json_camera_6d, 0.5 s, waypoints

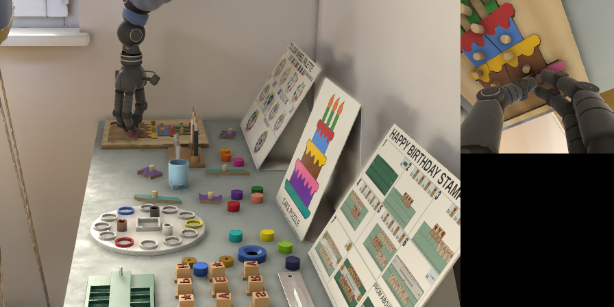R -279 -81 2179, -4 94 33, -43 29 -86, 0, tips 0 -13 177, 15 14 178, -15 6 177. Camera 648, 2 -95 -31
{"arm": {"position": [-0.279, -0.081, 2.179], "rotation": [0.901, 0.175, -0.396, -0.432, 0.287, -0.855], "gripper": 0.000, "thumb": [0.000, -0.013, 0.177], "index": [0.015, 0.014, 0.178], "middle": [-0.015, 0.006, 0.177]}}

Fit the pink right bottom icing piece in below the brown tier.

{"arm": {"position": [-0.279, -0.083, 2.179], "rotation": [0.901, 0.174, -0.396, -0.431, 0.288, -0.855], "gripper": 0.000, "thumb": [0.000, -0.010, 0.176], "index": [0.015, 0.010, 0.176], "middle": [-0.015, 0.006, 0.177]}}
